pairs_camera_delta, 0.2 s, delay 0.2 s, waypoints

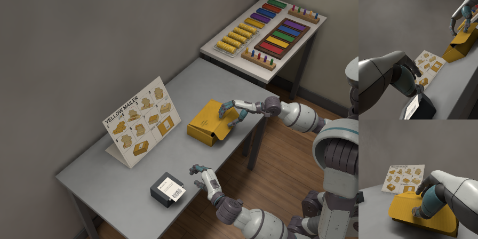R 251 0 1884, -69 66 30, -70 -71 -3, 45, tips 20 26 153, 30 90 155, 6 92 155. L 79 268 1628, -55 5 84, 17 98 5, 27, tips 22 -35 154, 30 -82 155, 6 -82 155. Base. Camera 1528, 0 -66 -75

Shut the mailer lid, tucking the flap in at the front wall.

R: position x=+10 y=+22 z=+15 rotation rx=-4.9 ry=+5.7 rz=-5.0 grip=+1 thumb thumb_x=+1 thumb_y=-1 thumb_z=+0 index index_x=+0 index_y=+1 index_z=+0 middle middle_x=+0 middle_y=-2 middle_z=+0 | L: position x=-35 y=+80 z=-38 rotation rx=+20.4 ry=-2.5 rz=-14.8 grip=-1 thumb thumb_x=+0 thumb_y=+0 thumb_z=+0 | base forward=+0 left=+0 turn_left=+0.0
